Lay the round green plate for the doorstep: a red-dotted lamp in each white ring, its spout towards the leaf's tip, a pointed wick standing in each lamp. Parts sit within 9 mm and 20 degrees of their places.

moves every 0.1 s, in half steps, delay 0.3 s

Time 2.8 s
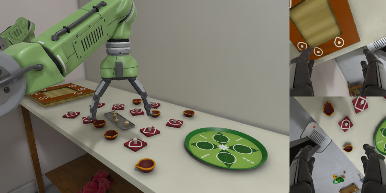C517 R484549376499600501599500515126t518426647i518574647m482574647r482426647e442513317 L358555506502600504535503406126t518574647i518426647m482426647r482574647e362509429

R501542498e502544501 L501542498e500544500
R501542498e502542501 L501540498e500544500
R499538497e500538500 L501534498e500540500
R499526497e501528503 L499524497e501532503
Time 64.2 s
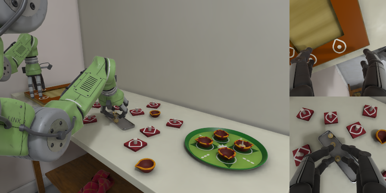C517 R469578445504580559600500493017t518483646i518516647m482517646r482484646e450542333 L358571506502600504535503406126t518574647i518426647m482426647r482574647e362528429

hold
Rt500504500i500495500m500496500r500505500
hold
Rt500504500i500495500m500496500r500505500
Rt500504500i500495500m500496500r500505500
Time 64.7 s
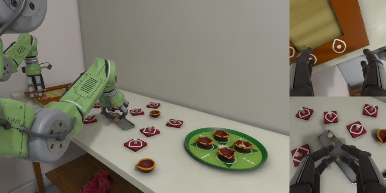C517 R469578445505580559600500493017t518483646i518517647m482517646r482484646e450542333 L358571506502600504535503406126t518574647i518426647m482426647r482574647e362528429

Rt500504500i500495500m500496500r500505500
Rt500504500i500495500m500496500r500505500
Rt500504500i500495500m500501500r500501500
Rt500504501i500496500m500500499r500500499
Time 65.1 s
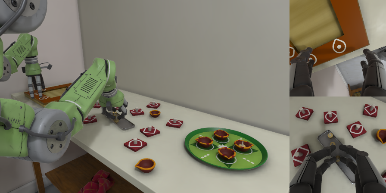C517 R469578445505580560600500493005t518489646i518510647m482512646r482490647e450542333 L358571506502600504535503406126t518574647i518426647m482426647r482574647e362528429

R502488497t500501500i500498499m500498499r500503499
R505468496500502500500t500503498i500493496m500492497r500508497
R522448495500506500500t500503498i500493497m500492498r500508498
R549434491500512500500
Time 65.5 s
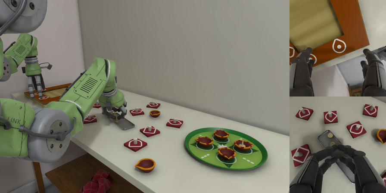C517 R469578445505580559600500493000t518493647i518507647m482512646r482491647e450542333 L358571506502600504535503406126t518574647i518426647m482426647r482574647e362528429

R575438487500518500500m500496499
R596456484500520500500
R607476482500520500500
R613488481501522498500
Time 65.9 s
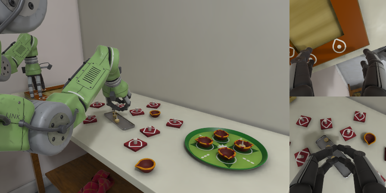C517 R477567444508580559599500487000t518493646i518505647m482508646r482495646e451539335 L358571506502600504535503406126t518574647i518426647m482426647r482574647e362528429

R611496480501522498500
R611498477501520498500i500495498
R609498468500520500500
R606498459500522500500t500503499
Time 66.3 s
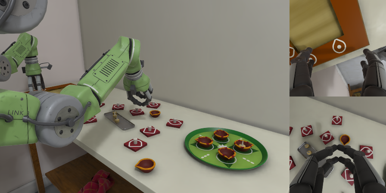C517 R499562440517580557596500472000t518493646i518505647m482508646r482495646e455536338 L358571506502600504535503406126t518574647i518426647m482426647r482574647e362528429

R600500446499522497500
R591500433499522497500
R582500422501522498500
R573498414500520500500i500496498
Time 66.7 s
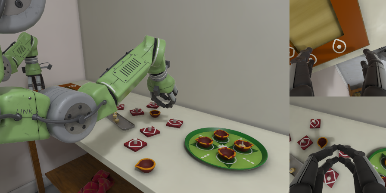C517 R522562433525580554591500458000t518493647i518505647m482508646r482495646e461535341 L358571506502600504535503406126t518574647i518426647m482426647r482574647e362528429

R564498406500520500500t500502498r500504498
R556498400498522499500
R552500398498522499500
R552502398498520499500
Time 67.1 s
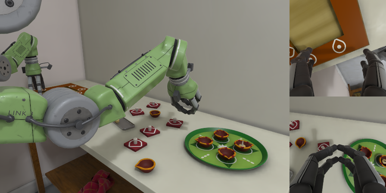C517 R539562417532580550584500445000t518493647i518505647m482508646r482495646e463535338 L358571506502600504535503406126t518574647i518426647m482426647r482574647e362528429

R551508400500520500500r500503498
R551516404500520500500
R545524420500518500500m500497499
R533530445498514499500
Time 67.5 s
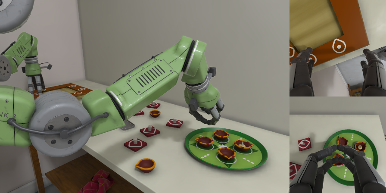C517 R551563395540580545575500433000t518492646i518505646m482508646r482495646e462536332 L358571506502600504535503406126t518574647i518426647m482426647r482574647e362528429

R521526468499510497500
R509514487
hold
hold
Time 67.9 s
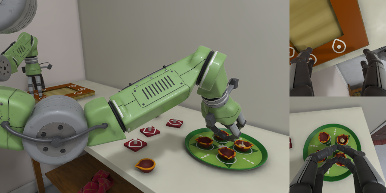C517 R560568381544580540566500425000t518492646i518505646m482508646r482495646e462537329 L358571506502600504535503406126t518574647i518426647m482426647r482574647e362528429

hold
hold
hold
R498500499
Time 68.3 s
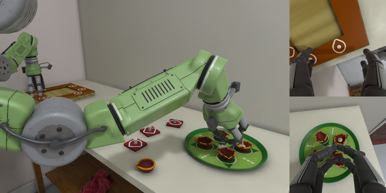C517 R560569380546580539566500425000t518492646i518505646m482508646r482495646e462538329 L358571506502600504535503406126t518574647i518426647m482426647r482574647e362528429

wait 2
Rr500504499
hold
R493498510500498500500t500501499i500498498m500498499r500502499
R482496531500494500500t500496500i500504500m500502500r500496500
R471496555500488500500t500491501i500511501m500508501r500490501
R459494578500482500500t500491501i500513501m500509501r500489501
R453492591500480500500
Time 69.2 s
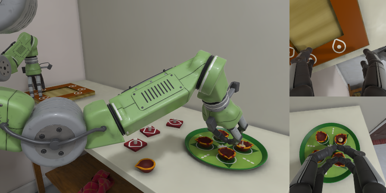C517 R560569381546580540566500425000t518492646i518505646m482508646r482495646e461538329 L358571506502600504535503406126t518574647i518426647m482426647r482574647e362528429

R449492596500478500500i500504500
R447494596502478501500
R443492594502478501500
R435492589502478501500t500501500
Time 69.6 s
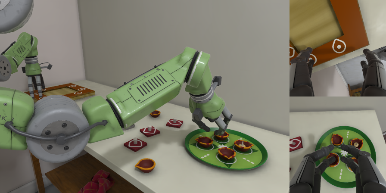C517 R552568396541580544574499432018t518482647i518517647m482516647r482485647e461537332 L358571506502600504535503406126t518574647i518426647m482426647r482574647e362528429

R426494583500476500500i500499500
R417496572502476501500
R410494561502478501500
R403496546502478501500
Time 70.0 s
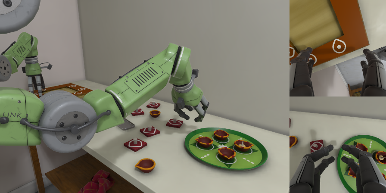C517 R539567417534580550583499445020t518482647i518518647m482517647r482483647e462536336 L358571506502600504535503406126t518574647i518426647m482426647r482574647e362528429

R396496535500478500500
R392498523499478502500
R390500514501478503500
R390500512502478501500
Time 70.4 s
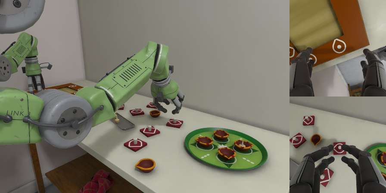C517 R520566431525580554591499459018t518483647i518517647m482517647r482483647e459536338 L358571506502600504535503406126t518574647i518426647m482426647r482574647e362528429

R390502512502478501500
R391504513501478503500
R396508513499478502500
R410512513499480502500
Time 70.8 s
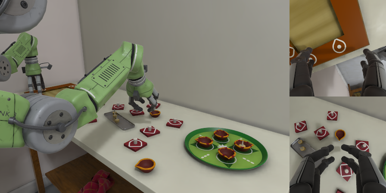C517 R500566435517580557596499472018t518483647i518517647m482517647r482483647e452536333 L358571506502600504535503406126t518574647i518426647m482426647r482574647e362528429

R433516511501484503500
R458514509502490501500
hold
hold
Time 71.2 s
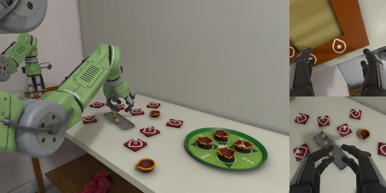C517 R475568438508581559599499488018t518483647i518517647m482517647r482483647e449537330 L358571506502600504535503406126t518574647i518426647m482426647r482574647e362528429

hold
R499500497
R500502500
R501512513e503512517 Le500498500
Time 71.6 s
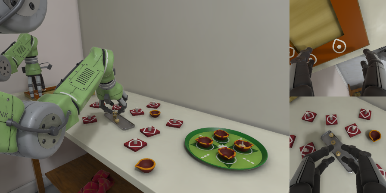C517 R469570440505580559600499493018t518483647i518517647m482517647r482483647e449537329 L358571506502600504535503406126t518574647i518426647m482426647r482574647e362528429

R504526524
R503536521
R502536511
R501526503
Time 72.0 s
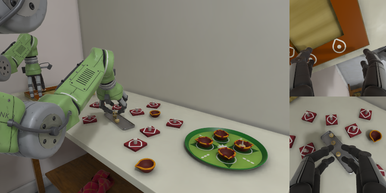C517 R469570440505580560600499493018t518483647i518517647m482517647r482483647e449538331 L358571506502600504535503406126t518574647i518426647m482426647r482574647e362527429

hold
R499502497
hold
hold
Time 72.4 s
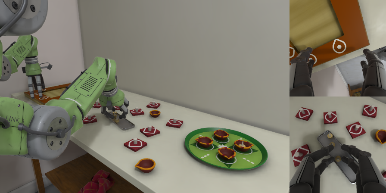C517 R470578445505580559600500493018t518483647i518517647m482517647r482483647e450541333 L358571506502600504535503406126t518574647i518426647m482426647r482574647e362527429

hold
Rt500505500i500495500m500494500r500506500
hold
Rt500505500i500495500m500494500r500506500
Rt500505500i500495500m500494500r500506500
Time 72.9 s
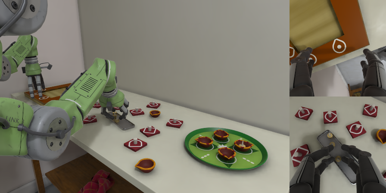C517 R470578445505580559600499493018t518483647i518517647m482517647r482483647e450541333 L358571506502600504535503406126t518574647i518426647m482426647r482574647e362527429

Rt500505500i500495500m500494500r500506500
Rt500505500i500494500m500499500r500501500
Ri500497500m500497499r500503499
Rt500503498i500495497m500491496r500509496
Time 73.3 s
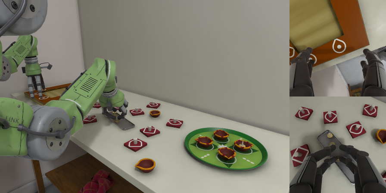C517 R470578445505580560600499493006t518489647i518511647m482511647r482490647e450541333 L358571506502600504535503406126t518574647i518426647m482426647r482574647e362527429

Rt500507496i500489494m500484493r500516493
Ri500489494
Rt500501500i500497499m500492497r500508497
Ri500498499
hold
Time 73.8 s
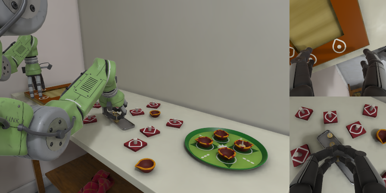C517 R470578445505580560600499493000t518494646i518506646m482510648r482490648e450541333 L358571506502600504535503406126t518574647i518426647m482426647r482574647e362527429

Rt500502499
hold
R502498497
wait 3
R505478496500502500500e501502506 Le500498500
R512456496500504500500
R536438492500510500500e506492516 Le500496500
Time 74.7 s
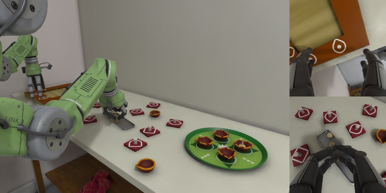C517 R470578445505580560600499493000t518494646i518507646m482510648r482490648e450541333 L358571506502600504535503406126t518574647i518426647m482426647r482574647e362527429

R560434489500516500500
R586446485500518500500
R602466483500520500500
R610482481500520500500
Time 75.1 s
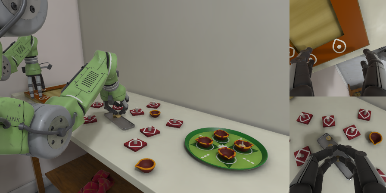C517 R473571444507580559599499489000t518493646i518507646m482510648r482490648e450540334 L358571506502600504535503406126t518574647i518426647m482426647r482574647e362527429

R611492480500522500500
R610498478500522500500
R609498476501520498500
R607498465501520498500
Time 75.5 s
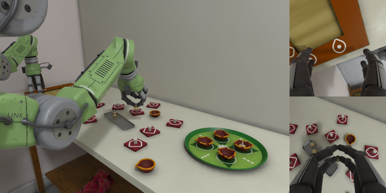C517 R494563441514580558597500476000t518493646i518507646m482510648r482490648e454537338 L358571506502600504535503406126t518574647i518426647m482426647r482574647e362527429

R603498452501522498500
R597498439499522497500
R588500428498520499500
R575498418500520500500
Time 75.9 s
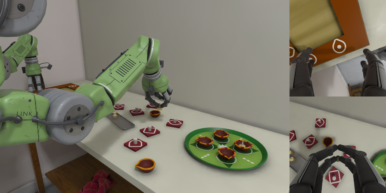C517 R517562436522580555592500462000t518493646i518507646m482510648r482490648e460536341 L358571506502600504535503406126t518574647i518426647m482426647r482574647e362527429

R566498410501522498500
R559498402499522497500
R554500399498522499500
R551502397500520500500
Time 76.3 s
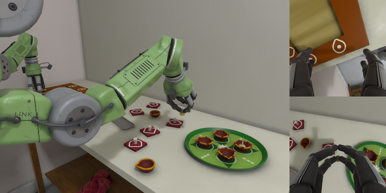C517 R536562421530580551586500449000t518493646i518507646m482510648r482490648e464536339 L358571506502600504535503406126t518574647i518426647m482426647r482574647e362527429

R551504400500520500500
R552512402500520500500
R549520410498520499500
R539530433498516499500
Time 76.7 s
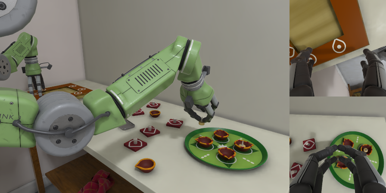C517 R548562400538580546577500436000t518493646i518507646m482510648r482490648e462536333 L358571506502600504535503406126t518574647i518426647m482426647r482574647e362527429

R526530457498512499500
R513520480
hold
hold
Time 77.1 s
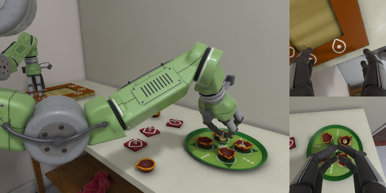C517 R559566382544580541568500427000t518493646i518507646m482510648r482490648e462538330 L358571506502600504535503406126t518574647i518426647m482426647r482574647e362527429

R498500499
hold
hold
R499518497
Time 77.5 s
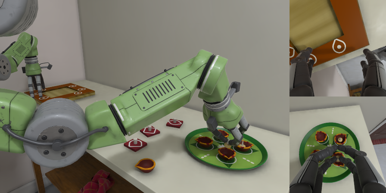C517 R560569380545580539566500425000t518493646i518507646m482510648r482490648e462539329 L358571506502600504535503406126t518574647i518426647m482426647r482574647e362527429

R499536497
R499538497
R499528497
R498516499
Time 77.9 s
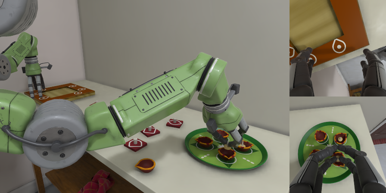C517 R560572380545580539566499425000t518493646i518507646m482510648r482490648e462539329 L358571506502600504535503406126t518574647i518426647m482426647r482574647e362527429

R498506499
hold
hold
Rt500501499m500493497r500507497
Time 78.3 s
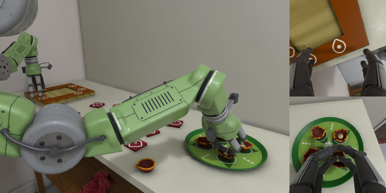C517 R560577380545580539566499425000t518493646i518507646m482510648r482490648e461541329 L358571506502600504535503406126t518574647i518426647m482426647r482574647e362527429

Rt500498500i500501500m500496498r500503498
Rt500496500i500504500m500500498r500499498
Rt500496501i500505501m500501499r500498499
hold
Rm500501500r500498500
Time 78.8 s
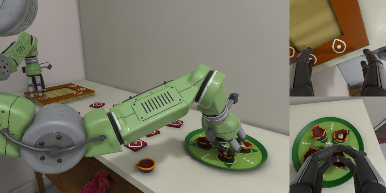C517 R560577380545580539566499425000t518492646i518507646m482511648r482490647e461541329 L358571506502600504535503406126t518574647i518426647m482426647r482574647e362527429

R499488502t500499500i500501500
R497468505m500502500
R487450523500496500500m500501500
R473444549500490500500
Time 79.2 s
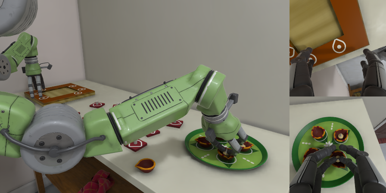C517 R560577380545580539566499425007t518489647i518511647m482511646r482489646e461541329 L358571506502600504535503406126t518574647i518426647m482426647r482574647e362527429

R462452573501484498500
R456470586503482499500r500501500
R454484589502480501500
R451494593502480501500
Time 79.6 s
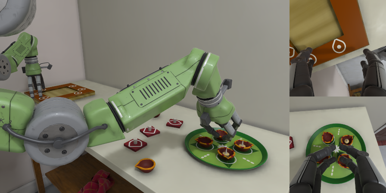C517 R556567388544580541569499428008t518488647i518512647m482512647r482488646e461538330 L358571506502600504535503406126t518574647i518426647m482426647r482574647e362527429

R451496593502480501500
R450498591502480501500
R446498589501480498500
R440500585501482498500
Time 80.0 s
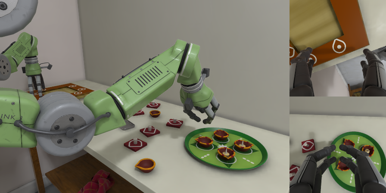C517 R546564407538580547578500438008t518488647i518512647m482512647r482488646e462536334 L358571506502600504535503406126t518574647i518426647m482426647r482574647e362527429

R431498579503482499500
R424498569502480501500
R416498560502480501500
R409500551502480501500
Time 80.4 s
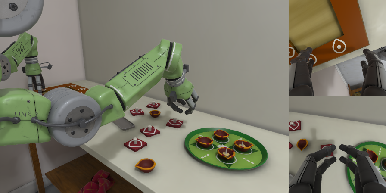C517 R534564426531580552586499449008t518488647i518512647m482512647r482489646e463536340 L358571506502600504535503406126t518574647i518426647m482426647r482574647e362527429

R404500540502480501500
R399498530502480501500
R396500523502480501500
R397500519502482501500
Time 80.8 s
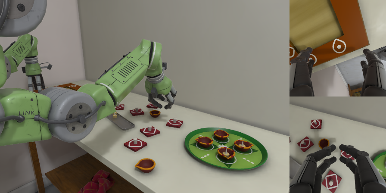C517 R515564439524580556592499462008t518488647i518512647m482512647r482489646e460536342 L358571506502600504535503406126t518574647i518426647m482426647r482574647e362527429

R397500519502482501500
R396502520502480501500
R399506520502480501500
R403512520502482501500
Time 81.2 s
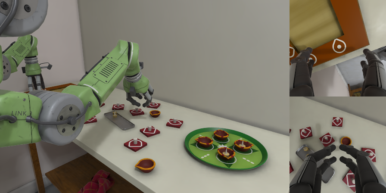C517 R493564445516579559597499474008t518488647i518512647m482512647r482489646e455536340 L358571506502600504535503406126t518574647i518426647m482426647r482574647e362527429

R419518519500484500500
R442522515500486500500
R467518510
R486510503501496503500
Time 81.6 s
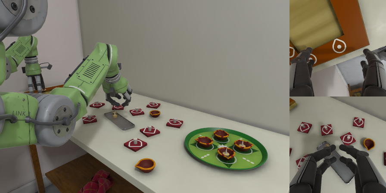C517 R472566450508579561599499488008t518488647i518512647m482512647r482489646e451537338 L358571506502600504535503406126t518574647i518426647m482426647r482574647e362527429

hold
hold
R502512511t500497500i500503500m500502500r500497500
R504526524t500495500i500505500m500505500r500494500
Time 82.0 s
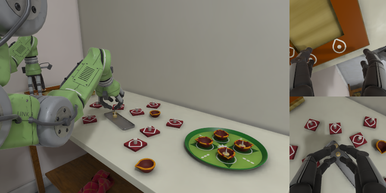C517 R465570452505579561600500493008t518488647i518512647m482512647r482489646e450538339 L358571506502600504535503406126t518574647i518426647m482426647r482574647e362527429

R504536524
R503538514e502518511 Le499498502
R501526503
R499510497
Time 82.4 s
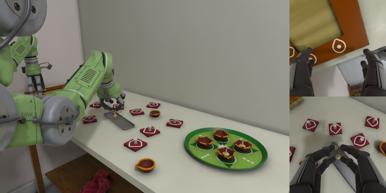C517 R466573455504579561600500493015t518484647i518515647m482515647r482485646e451539341 L358571506502600504535503406126t518574647i518426647m482426647r482574647e362527429

hold
hold
hold
Rt500503500i500497500m500497500r500502500
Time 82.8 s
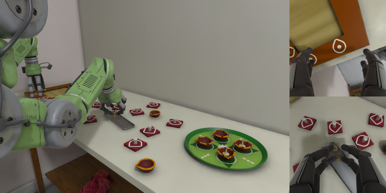C517 R466578456504579561600500493018t518483647i518517647m482517647r482483646e451541343 L358571506502600504535503406126t518574647i518426647m482426647r482574647e362526429

Rt500505500i500495500m500495500r500504500
R502498497t500505500i500495500m500495500r500504500
Rt500505500i500495500m500495500r500504500
Rt500505500i500495500m500495500r500504500
Rt500505500i500495500m500495500r500504500
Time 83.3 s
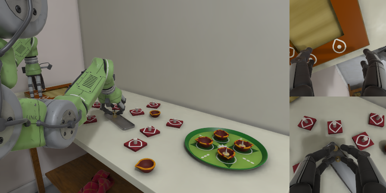C517 R466578456504579561600500493011t518487647i518514647m482514647r482485646e451541343 L358571506502600504535503406126t518574647i518426647m482426647r482574647e362526429

Rt500505500i500495500m500495500r500505500
Rt500501499i500498499m500497499r500502499
Rt500505497i500492496m500491495r500508496
Rt500509495i500486493m500484492r500515493
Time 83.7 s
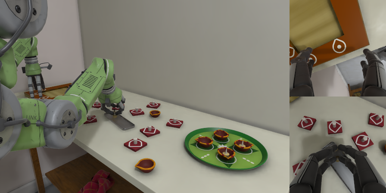C517 R466578456504579561600500493000t518493647i518508647m482509647r482489647e451541342 L358571506502600504535503406126t518574647i518426647m482426647r482574647e362526429

Rt500506497i500491496m500489495r500510496
Rt500502499i500497498m500498499r500502499
Rt500501499i500498498m500498499
R501498498
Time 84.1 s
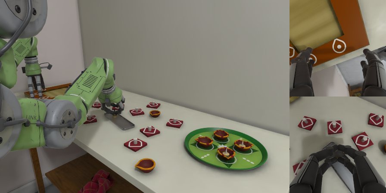C517 R466578456504579561600500493000t518494646i518506646m482506645r482492645e451541342 L358571506502600504535503406126t518574647i518426647m482426647r482574647e362526429

R502482497i500497499
R509460497500502500500
R528440490501508498500
R553436482501512498500
